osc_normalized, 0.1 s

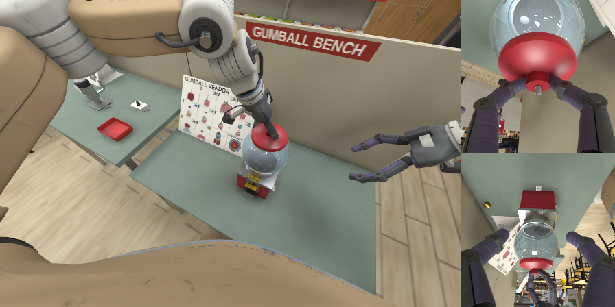R 334 -288 334, 19 47 -86, -93 38 0, 76, tips 0 -47 146, 0 46 146. L 418 -73 338, 19 -45 -87, 92 40 -1, 24, tips 0 21 145, 0 -20 146. Base. Head 6 54. Camera 90 5 663, 58 7 -81, 11 -99 0

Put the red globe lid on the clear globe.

[0.000, 0.000, 0.000, 0.000, 0.000, 0.000, -0.21, 0.000, 0.000, 0.000, 0.000, 0.000, 0.000, -0.002, -0.001, -0.006, 0.000, 0.000, 0.000, 1.00, 0.000, 0.000, 0.000, 0.000, 0.000, 0.000, 0.000, 0.000, 0.000, 0.000, 0.000]
